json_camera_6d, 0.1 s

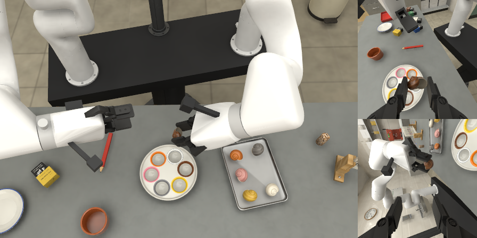R -130 -3 677, 93 -19 33, -23 39 89, 59. L 13 36 720, -75 20 63, 22 -82 53, 38. Camera 803, -3 -46 -89
{"right": {"position": [-0.130, -0.003, 0.677], "rotation": [0.294, 0.902, -0.318, -0.234, 0.390, 0.891], "gripper": 0.059}, "left": {"position": [0.013, 0.036, 0.720], "rotation": [-0.619, -0.541, -0.569, 0.224, -0.817, 0.531], "gripper": 0.038}}

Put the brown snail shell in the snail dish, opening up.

{"right": {"position": [-0.130, -0.003, 0.676], "rotation": [0.296, 0.901, -0.318, -0.234, 0.391, 0.890], "gripper": 0.059}, "left": {"position": [0.010, 0.056, 0.715], "rotation": [-0.693, -0.583, -0.425, 0.325, -0.778, 0.537], "gripper": 0.032}}
